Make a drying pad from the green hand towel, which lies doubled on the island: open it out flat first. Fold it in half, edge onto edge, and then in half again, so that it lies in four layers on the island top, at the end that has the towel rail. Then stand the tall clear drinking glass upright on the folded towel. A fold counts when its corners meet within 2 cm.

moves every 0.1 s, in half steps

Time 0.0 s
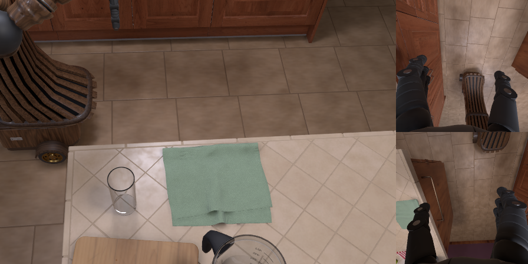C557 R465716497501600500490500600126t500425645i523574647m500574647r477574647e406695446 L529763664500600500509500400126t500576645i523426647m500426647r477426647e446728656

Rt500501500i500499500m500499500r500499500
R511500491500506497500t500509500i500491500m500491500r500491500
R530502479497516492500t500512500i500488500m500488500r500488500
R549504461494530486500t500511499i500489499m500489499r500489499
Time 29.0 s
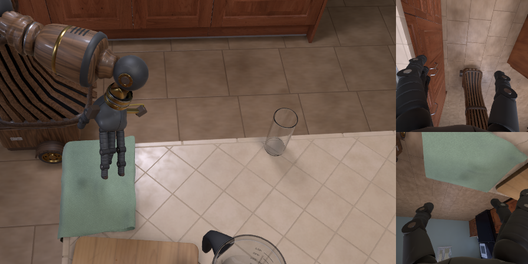C557 R457746407458587475551500414115t500433645i523603629m500565647r477602629e403683453 L528729664500600500509500400126t500576645i523426647m500426647r477426647e446694656

hold
R485510511493494499500t500507500m500494500
R473522521483488498500t500513500m500488500
R465530527479486497500m500488500
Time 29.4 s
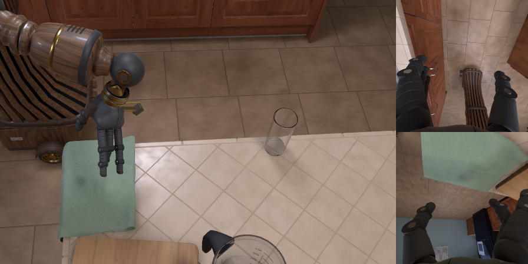C557 R455749409460586468555495417103t500438645i523603629m500559647r477602629e397681450 L529729664500600500509500400126t500576645i523426647m500426647r477426647e446694656

R462534530480484495500t500508500m500488500
R459536533480482495500t500505500m500488500 L497498500
R461538537479482497500t500505500m500488500
R462540536477482495500t500507500m500488500
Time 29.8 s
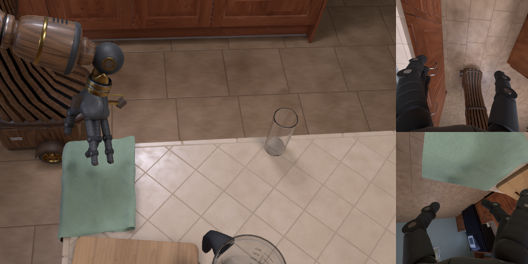C557 R446757415468580449565479427080t500446645i523603629m500544647r477602629e387674447 L528728664500600500509500400126t500576645i523426647m500426647r477426647e446694656

R461540534478480491500t500508500m500488500 L501500501
R456538533481480488500t500509500m500488500
R455538532484480485500t500509500m500495500
R455540532485480484500t500509500m500495500
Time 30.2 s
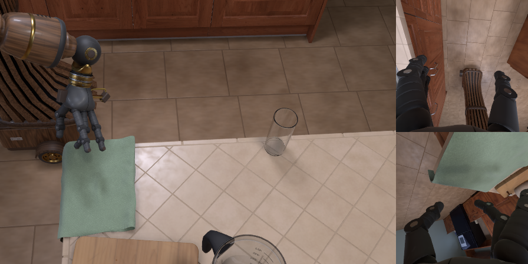C557 R437766422484573434573463442059t500455645i523603629m500532647r477602629e378673446 L529729664500600500510500400126t500576645i523426647m500426647r477426647e446694656

R455540532485480484500t500509500m500496500
R456538533482480484500t500511500
R458538532482480484500t500501499
R466530526485484487500t500508498i500497503m500487497r500497502
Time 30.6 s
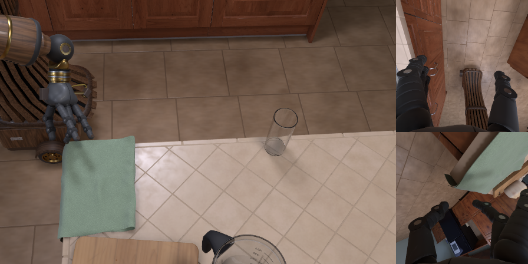C557 R428774429503565424575448459046t500464645i523603629m500528647r477602629e362683453 L529729664500600500509500400126t500576645i523426647m500426647r477426647e447694656

R477518517491488489500t500506500i500499500m500500499r500501500
R490508508t500505500m500503500
R499504501499498499500t500503500i500501499
Ri500502498
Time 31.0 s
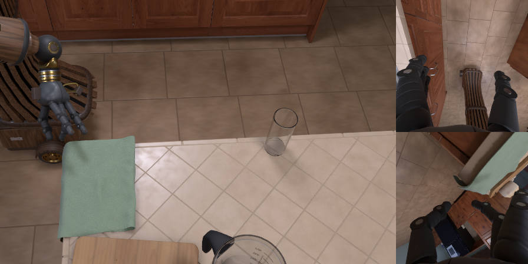C557 R425777432511561422574443465040t500469645i523599632m500527646r477603629e355687458 L528728664500600500509500400126t500576645i523426647m500426647r477426647e446694656

Rt500501500
R497498500i500504496 L499498501
Ri500503497
Ri500503498 L496498502
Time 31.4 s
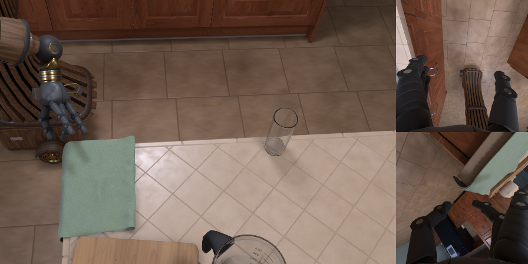C557 R425777432511561422574443465040t500470645i523599632m500528646r477603629e355687458 L528729664500600500510500400126t500576645i523426647m500426647r477426647e446694656

L497498500
Ri500504496 L503500497
R500500497i500502498
hold
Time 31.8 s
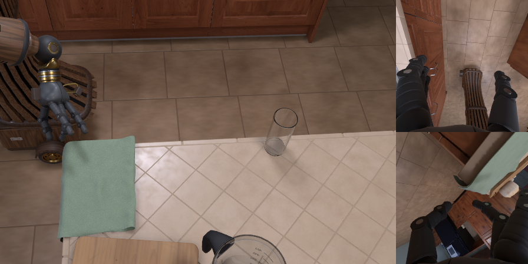C557 R425777431511561422574443465040t500470645i523602630m500528646r477603629e355687457 L529729664500600500509500400126t500576645i523426647m500426647r477426647e446694656

hold
R497498500
hold
R504506498498498496500t500497500m500504500
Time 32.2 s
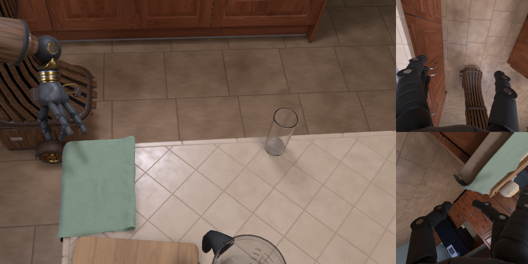C557 R425777431511561422574443465040t500470645i523602629m500528646r477603629e355687457 L528728664500600500509500400126t500576645i523426647m500426647r477426647e446694656

R517522491491494486500
R521532486486492479500
R522532488485492478500
R522526490488494484500
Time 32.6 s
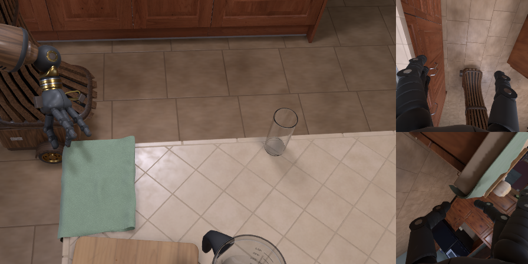C557 R429783428522552418567431474046t500468645i523602629m500532646r477603629e351697467 L528729664500600500509500400126t500576645i523426647m500426647r477426647e446694656

R522514496494496492500
R521502500
R521498500
R517500499
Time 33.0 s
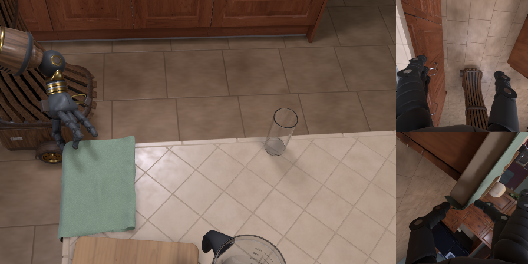C557 R434784428525549417565428477046t500468645i523602629m500532646r477603629e352702470 L528729664500600500509500400126t500576645i523426647m500426647r477426647e446694656

R510500501
hold
L497496500
R497498500
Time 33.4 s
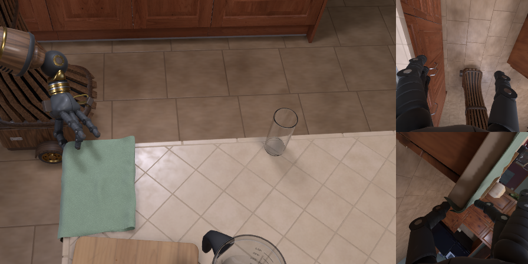C557 R435784428525549417565428477046t500468645i523602629m500532646r477603629e353703471 L528728664500600500509500400126t500576645i523426647m500426647r477426647e446694656

R500498500 L500500503
R504498501
R507498501
R503496500
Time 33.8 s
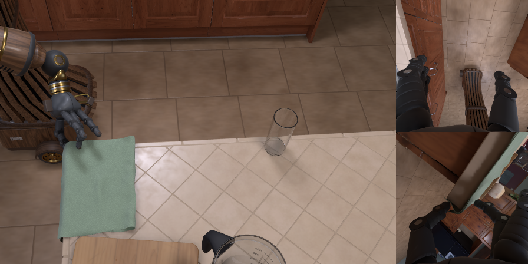C557 R436784428525549417565428477046t500468645i523602629m500532646r477603629e353703470 L529729664500600500510500400126t500576645i523426647m500426647r477426647e446694656

R496494499
R493492499
R491490498
R493488499
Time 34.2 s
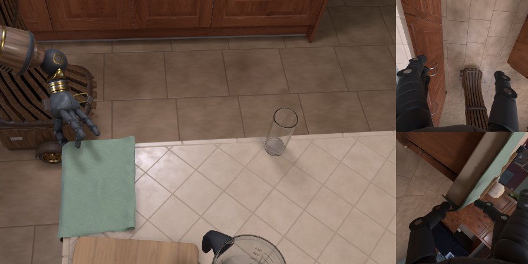C557 R435782428525549417565428477046t500467645i523602629m500532646r477603629e353701469 L528728664500600500509500400126t500576645i523426647m500426647r477426647e446694656

R493488499
R493488499
R494486500
R496486499
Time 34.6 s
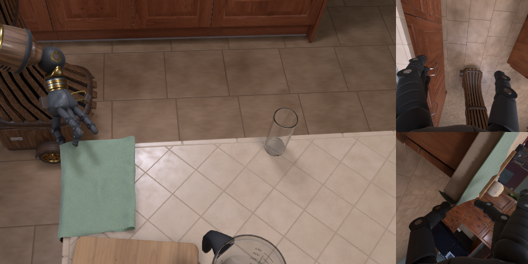C557 R434780428525549417565428477046t500467645i523602629m500532646r477603629e353698466 L529729664500600500510500400126t500576645i523426647m500426647r477426647e446694656

R496486499 L497498500
R499490499
hold
R501500499 L504500498
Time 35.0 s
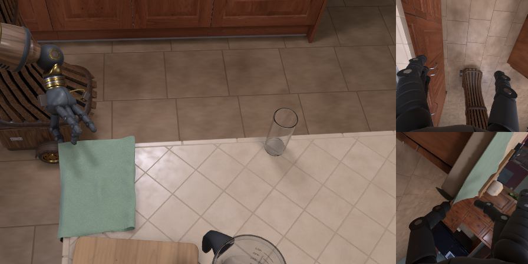C557 R434778428525549417565428477046t500467645i523602629m500532646r477603629e353696464 L528729664500600500509500400126t500576645i523426647m500426647r477426647e446694656

hold
hold
hold
hold
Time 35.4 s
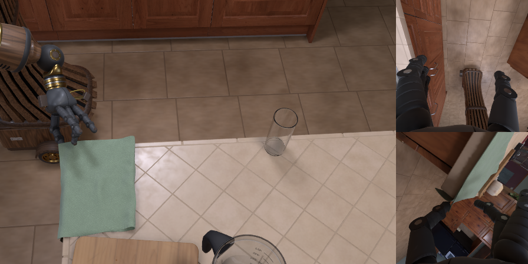C557 R434778428525549417565428477046t500467645i523602629m500532646r477603629e353696464 L529729664500600500509500400126t500576645i523426647m500426647r477426647e447694656

R503498503
hold
R501500501
hold
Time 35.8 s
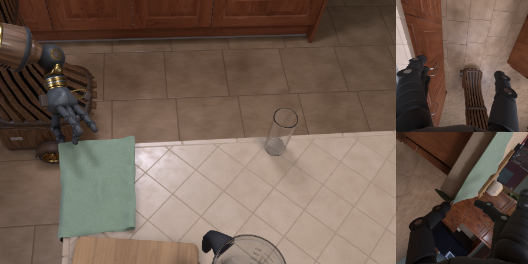C557 R434778428525549417565428477046t500467645i523602629m500532646r477603629e353696465 L529729664500600500509500400126t500576645i523426647m500426647r477426647e447694656

L497498500
R497498500
R499500501t500505499i500499501m500492499r500498502
R500500503t500505500i500501500m500496500r500499500 L500500503
